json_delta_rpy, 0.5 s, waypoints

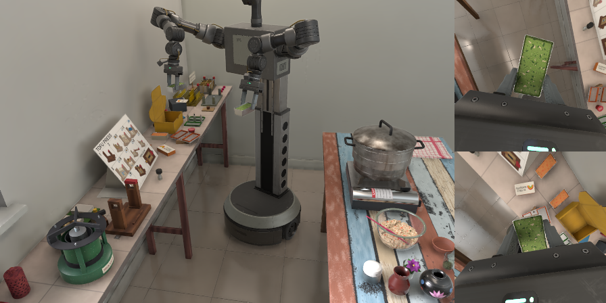R 481 -271 1164, 17 0 -98, 0 -100 0, 51. L 486 269 1165, 38 1 -93, 0 -100 0, 51. Base. Camera 1790 1299 1794, -66 -59 -46, -65 76 -4

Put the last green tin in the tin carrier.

{"right": {"position": {"x": 2.0, "y": 1.3, "z": -0.2}, "rotation": {"roll": -0.1, "pitch": 0.2, "yaw": 0.0}, "grip": 0.42}, "left": {"position": {"x": 1.2, "y": 1.9, "z": -0.1}, "rotation": {"roll": -0.1, "pitch": 0.0, "yaw": 0.0}, "grip": 0.43}, "base": {"forward": -16.2, "left": 0.2, "turn_left": -1.8}}
